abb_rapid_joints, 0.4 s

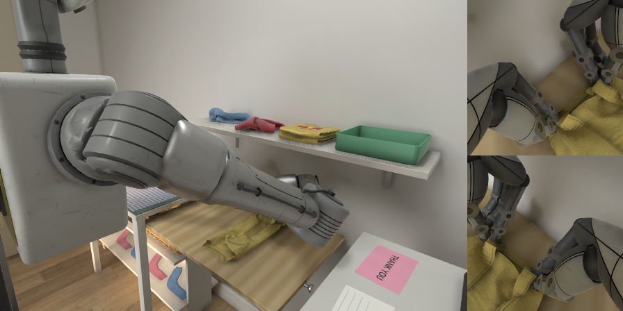R joints 54 29 -55 61 -131 43 -150, 750 -55 755, 0 14 -99, 97 25 4, 0, tips 17 42 135, 25 54 136, 7 53 136, -11 51 132. L joints 48 25 -60 76 30 -50 51, 749 50 755, 0 -14 -99, -97 26 -3, 0, tips 17 -44 134, 27 -55 136, 3 -51 133, -11 -50 131. Torso joints 717. Base. Camera -69 -563 1299, 70 66 -29, 69 -72 2
T_ROB_R: MoveAbsJ [54.0,28.8,-55.1,61.0,-131.0,43.1,-149.9], vmax, fine, tool0;
T_ROB_R: g_MoveTo 0.0;
T_ROB_R: Set_thumb [17.1,42.1,134.6];
T_ROB_R: Set_index [25.4,54.1,135.7];
T_ROB_R: Set_middle [7.1,53.5,136.0];
T_ROB_R: Set_ring [-11.4,51.3,131.5];
T_ROB_L: MoveAbsJ [47.7,25.4,-59.6,76.4,30.1,-49.8,50.9], vmax, fine, tool0;
T_ROB_L: g_MoveTo 0.0;
T_ROB_L: Set_thumb [17.5,-43.9,133.7];
T_ROB_L: Set_index [26.8,-55.4,136.1];
T_ROB_L: Set_middle [2.9,-50.7,133.4];
T_ROB_L: Set_ring [-11.4,-49.6,130.8];
Set_torso [717.2];
Set_base [0.0,0.0,0.0];

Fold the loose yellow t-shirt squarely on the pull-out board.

T_ROB_R: MoveAbsJ [54.2,31.0,-53.8,66.5,-131.8,47.1,-147.6], vmax, fine, tool0;
T_ROB_R: Set_thumb [23.1,83.1,111.6];
T_ROB_R: Set_index [18.5,29.8,123.9];
T_ROB_R: Set_middle [5.2,40.1,128.4];
T_ROB_R: Set_ring [-11.4,51.2,131.5];
T_ROB_L: MoveAbsJ [48.0,27.3,-58.6,81.7,30.7,-53.8,51.8], vmax, fine, tool0;
T_ROB_L: Set_thumb [22.5,-81.2,113.7];
T_ROB_L: Set_index [18.1,-30.0,123.4];
T_ROB_L: Set_middle [5.1,-42.1,128.3];
T_ROB_L: Set_ring [-11.3,-51.7,131.5];
Set_base [-0.1,0.0,0.0];
